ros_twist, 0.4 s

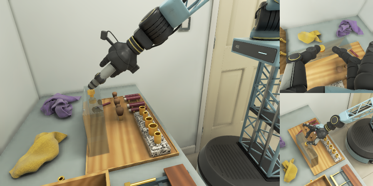R 865 313 225, 77 -6 -63, -8 -100 1, 35, tips 0 -30 176, 30 123 159, 0 28 178, -30 122 160. Base. Camera 697 876 417, 2 -92 -40, -100 -1 -4

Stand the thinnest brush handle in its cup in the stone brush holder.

twist: {linear: {x: 0.003, y: -0.009, z: -0.006}, angular: {x: 0.00, y: 0.04, z: 0.04}}
gripper: {position: 0.035}
thumb: {thumb_x: 0.000, thumb_y: 0.000, thumb_z: 0.000}
index: {index_x: 0.000, index_y: 0.001, index_z: -0.003}
middle: {middle_x: 0.000, middle_y: 0.000, middle_z: 0.000}
ring: {ring_x: 0.000, ring_y: -0.001, ring_z: 0.000}
cmd_vel: {linear: {x: 0.000, y: 0.000}, angular: {z: 0.000}}
